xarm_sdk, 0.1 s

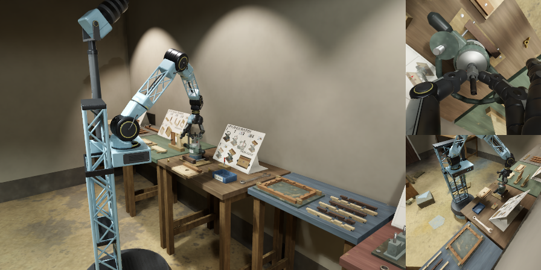R 622 362 1038, -4 2 -100, -81 58 4, 16, tips 0 -22 175, 30 100 174, 0 17 177, -30 99 174. Base. Camera -163 -1633 1564, 38 89 -23, 92 -39 -1
arm.set_servo_cartesian([621.9, 361.8, 1037.7, 177.5, -0.1, -125.7])
arm.set_gripper_position(91)
arm.move_thumb(0.0, -22.4, 174.8)
arm.move_index(30.3, 100.3, 174.3)
arm.move_middle(0.0, 17.2, 176.7)
arm.move_ring(-30.3, 99.3, 174.4)
base.move(0.0, 0.0, 0.0)

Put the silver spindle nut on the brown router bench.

arm.set_servo_cartesian([621.6, 361.1, 1041.5, 177.5, -0.1, -122.2])
arm.set_gripper_position(9)
arm.move_thumb(0.0, -7.5, 169.9)
arm.move_index(30.3, 98.1, 175.4)
arm.move_middle(0.0, -4.7, 166.8)
arm.move_ring(-30.3, 95.3, 175.4)
base.move(-0.1, 0.0, 0.0)
